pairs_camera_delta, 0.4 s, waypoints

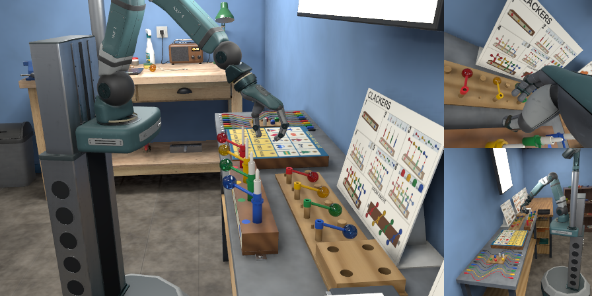R 126 -38 1208, 2 95 32, 88 13 -46, 40, tips 15 19 125, 24 74 125, 6 74 125. Base. Camera 541, -2 -95 -32

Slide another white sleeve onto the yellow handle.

position x=+23 y=-46 z=+148 rotation rx=+0.1 ry=-16.2 rz=-5.7 grip=+1 thumb thumb_x=+0 thumb_y=+0 thumb_z=+0 index index_x=+0 index_y=+0 index_z=+0 middle middle_x=+0 middle_y=+0 middle_z=+0 | base forward=+0 left=+0 turn_left=+0.0
